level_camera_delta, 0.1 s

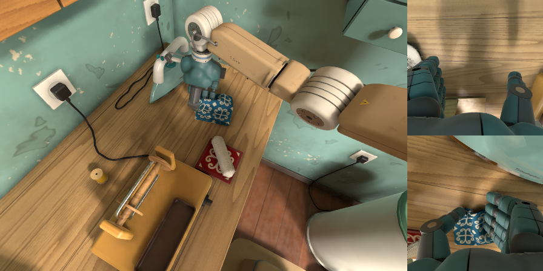R 19 530 476, 0 100 0, 28 0 96, 48, tips 0 -38 180, 43 36 183, 14 36 183, -14 36 183, -43 36 183. L -335 481 -185, -2 100 1, 45 0 89, 156, tips 0 97 180, 43 -93 183, 14 -93 183, -14 -93 183, -43 -93 183. Camera 558, 6 86 51, 100 -7 0

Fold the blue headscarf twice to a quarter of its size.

R501487499500500500501t500500500i500500500m500500500r500500500l500500500 L500500500
